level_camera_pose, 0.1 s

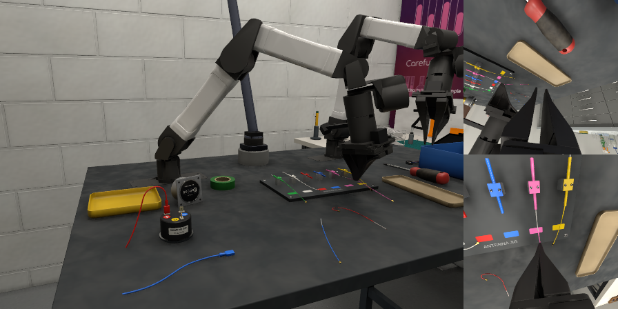R 295 215 724, 24 97 -4, 85 -19 49, 0. L 493 137 774, -32 86 -40, 76 -1 -65, 13. Camera 252, 0 22 98, 100 0 0
R574554431524597496585481549000 L623534444468586460576499435013

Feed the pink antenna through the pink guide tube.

L623534444468586460576499436013
